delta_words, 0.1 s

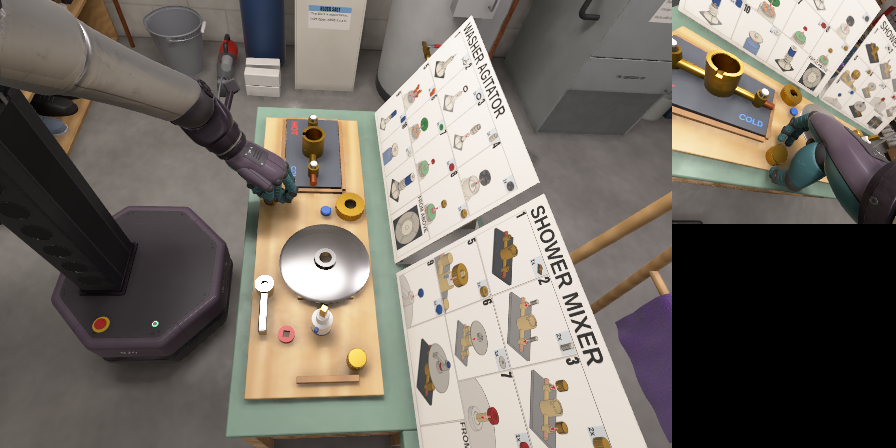R -77 628 467, 0 100 0, 98 0 -21, 41, tips 15 19 124, 24 75 125, 7 75 125, -10 40 67, -21 39 60. Base. Camera 668, 7 84 53, 100 -9 0

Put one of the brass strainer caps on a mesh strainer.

R down 6 near 1 tipaway 0 open 1t500500500i500501500m500500500r500500500l500500500 B500500500
